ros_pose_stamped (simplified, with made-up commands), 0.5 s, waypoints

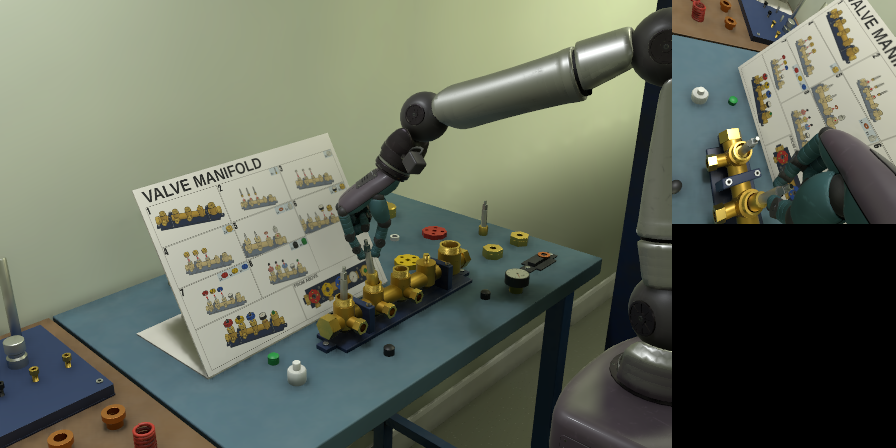R 502 138 135, -8 -8 -99, 72 69 -11, 2, tips 16 33 124, 17 55 126, 7 45 63, -10 43 55, -22 42 51. Base. Camera -229 935 632, 65 -65 -38, -71 -70 -1
pose: {position: {x: 0.5017, y: 0.1381, z: 0.1347}, orientation: {x: -0.390, y: -0.919, z: 0.053, w: 0.020}}
gripper: {position: 0.0017}
thumb: {thumb_x: 0.0162, thumb_y: 0.0334, thumb_z: 0.1238}
index: {index_x: 0.0172, index_y: 0.0551, index_z: 0.1260}
middle: {middle_x: 0.0067, middle_y: 0.0451, middle_z: 0.0627}
ring: {ring_x: -0.0100, ring_y: 0.0432, ring_z: 0.0554}
little: {little_x: -0.0218, little_y: 0.0418, little_z: 0.0509}
base: {forward: 0.0000, left: 0.0000, turn_left: 0.000}

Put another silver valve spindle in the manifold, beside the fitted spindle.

pose: {position: {x: 0.4975, y: 0.1339, z: 0.1267}, orientation: {x: -0.391, y: -0.920, z: -0.004, w: -0.001}}
gripper: {position: 0.0009}
thumb: {thumb_x: 0.0181, thumb_y: 0.0445, thumb_z: 0.1203}
index: {index_x: 0.0186, index_y: 0.0431, index_z: 0.1217}
middle: {middle_x: 0.0067, middle_y: 0.0443, middle_z: 0.0634}
ring: {ring_x: -0.0101, ring_y: 0.0435, ring_z: 0.0552}
little: {little_x: -0.0213, little_y: 0.0413, little_z: 0.0516}
base: {forward: -0.0003, left: 0.0003, turn_left: 0.000}
